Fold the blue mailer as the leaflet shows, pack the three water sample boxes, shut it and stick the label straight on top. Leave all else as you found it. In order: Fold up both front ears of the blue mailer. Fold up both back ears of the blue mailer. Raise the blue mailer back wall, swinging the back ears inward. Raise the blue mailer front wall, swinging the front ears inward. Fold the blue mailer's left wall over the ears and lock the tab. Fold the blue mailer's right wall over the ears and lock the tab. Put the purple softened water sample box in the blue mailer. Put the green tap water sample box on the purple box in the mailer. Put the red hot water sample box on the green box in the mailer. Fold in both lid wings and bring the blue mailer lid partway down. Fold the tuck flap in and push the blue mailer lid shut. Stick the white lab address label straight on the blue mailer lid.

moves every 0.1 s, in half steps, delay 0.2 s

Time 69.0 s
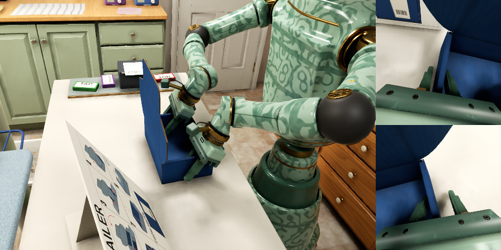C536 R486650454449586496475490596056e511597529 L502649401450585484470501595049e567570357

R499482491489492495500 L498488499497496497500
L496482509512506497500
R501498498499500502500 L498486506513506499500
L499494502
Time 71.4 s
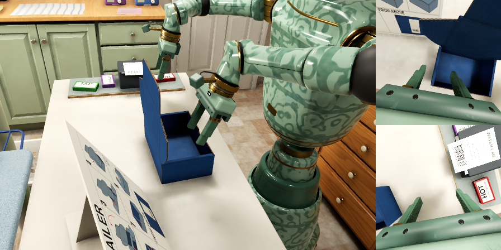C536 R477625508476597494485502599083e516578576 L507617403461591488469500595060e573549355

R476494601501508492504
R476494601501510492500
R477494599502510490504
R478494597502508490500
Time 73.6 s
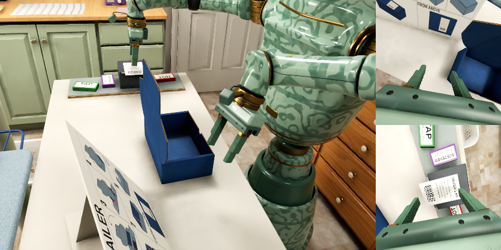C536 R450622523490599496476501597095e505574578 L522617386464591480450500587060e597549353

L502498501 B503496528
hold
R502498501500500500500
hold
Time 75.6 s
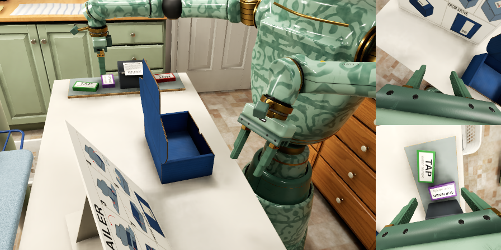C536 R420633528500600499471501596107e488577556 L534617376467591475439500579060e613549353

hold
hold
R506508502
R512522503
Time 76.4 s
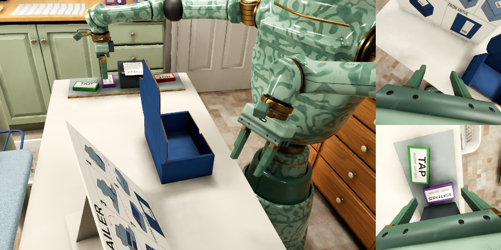C536 R422640531500600500472500596107e489579558 L534617376467591475439500579060e613549353

R504530502
R502518501
R500508500
hold
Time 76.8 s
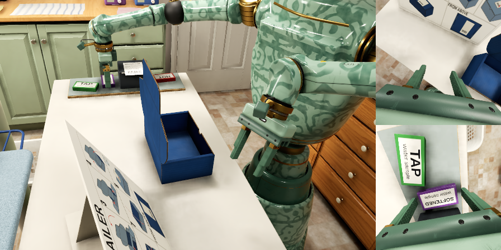C536 R423649531500600500472500596107e490583559 L534617376467591475439500579060e613549353

hold
R502498501500500500497
hold
R500498500500500500497
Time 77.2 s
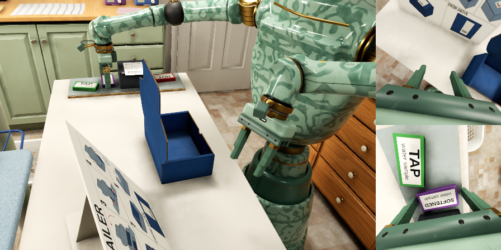C536 R423649531500600500472500596104e490584559 L534617376467591475439500579060e613549353

hold
R501498498500500500497
hold
R502500501500500500497
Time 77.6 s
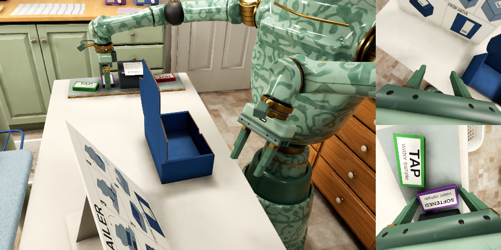C536 R423649531500600500472500596098e490583559 L534617376467591475439500579060e613549353

hold
R502500501500500500497
R500498500
R500498500500500500497
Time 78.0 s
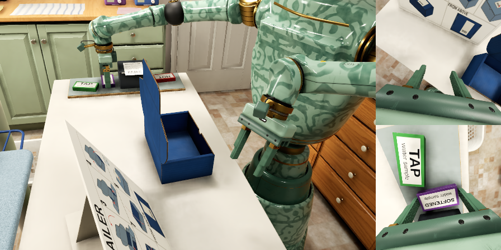C536 R423649531500600500472500596092e490584559 L534617376467591475439500579060e613549353

hold
R502498501500500500497
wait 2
R500500500
hold
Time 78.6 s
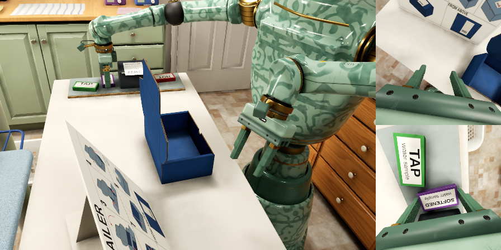C536 R423649531500600500472500596088e490583559 L534617376467591475439500579060e613549353

hold
R500482500 L497498501500506500500
R501462498 L493498501501514498500
R501434492 L487496501501522498500
R504416480499500502500 L482494501501530498497
R511416459 L480494502502534496500
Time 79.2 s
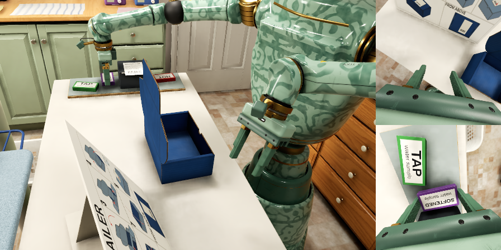C536 R423644531500600500472500596088e490581560 L533616376466591477444500583060e613550353

R522430440499498502500 L481496503502534496497
R536444431499498502500 L481496505502536496500
R552456431499500502500 L480494502501536498500
R564466432499500502500e505480513 L481494503501534498500
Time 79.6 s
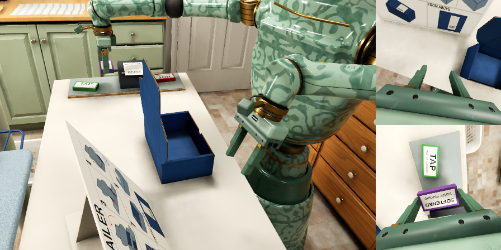C536 R426629523498600500471500596088e489577560 L529616377465592486464500593056e613551353

R570474434 L481494503500534496497
R574478434498500499500 L481494503500536496500
R574482434498500499500 L481494503502536496500
R576486435 L481494503502534496500
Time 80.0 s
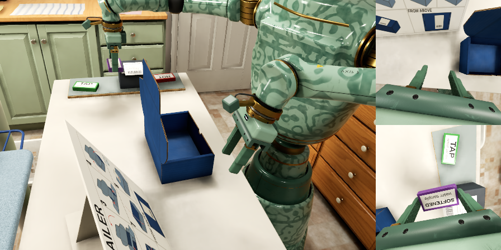C536 R440620506496600500471499596088e489572562 L524614377465594497493501600053e610554353

R579490434498500499500 L481494503502534496500
R579494434 L481496503501536498500
R577496433500498500500 L481494503501536498496
R575496432 L484496502502534496500
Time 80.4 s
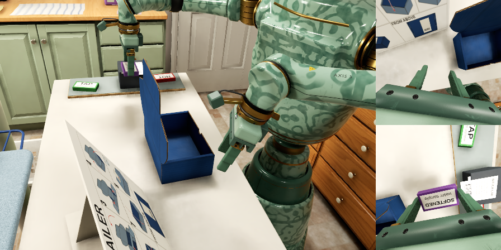C536 R457617492495600499471500596088e488571558 L520613378468595507520499598053e606556354

R575498432 L481494503502534496500
R575502432 L482494501500534496500
R574502429 L482494501499536497500
R570504428 L484494502501536498500
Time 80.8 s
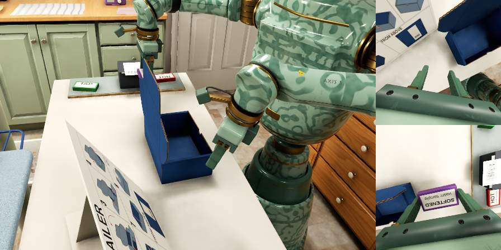C536 R473617478495600499470499595088e484570548 L516612378474595516545497589049e600558355

R567508424499500497500 L484496502502534496497
R562510422 L486496503502528496500
R556512422e497510416 L488496502501524498500
R551516417499498497500 L494496499498516499500
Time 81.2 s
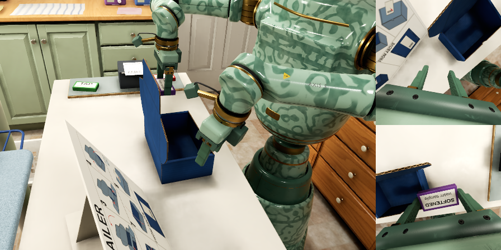C536 R487618464496600499470499595088e482569536 L512611379481596522565496576046e595559357

R540520413 L496496500498510499500
R522524409499500497500
R506530409500500496500
R493544421
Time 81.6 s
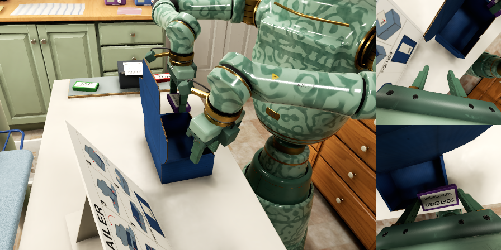C536 R497622446497600500470499595088e483570517 L510611379485596524574495567046e591560359

R482560436499500497500
R480576461
R483584484e516564487
R486578496
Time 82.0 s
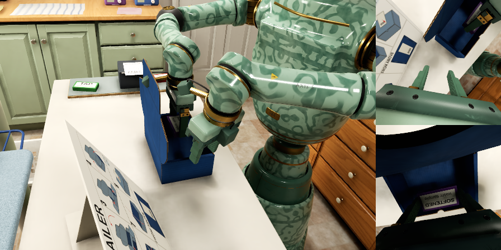C536 R497632428500600501470499595088e488577500 L510611379485596524574495567046e591560359

R489564500
R494544499
R497526501
R499512502
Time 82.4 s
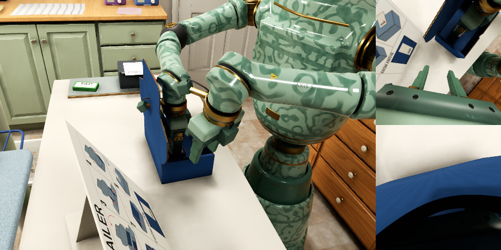C536 R494649425500600500470500595088e491590498 L510611379485596524574495567046e591560359

hold
hold
R501500503500500500520
hold
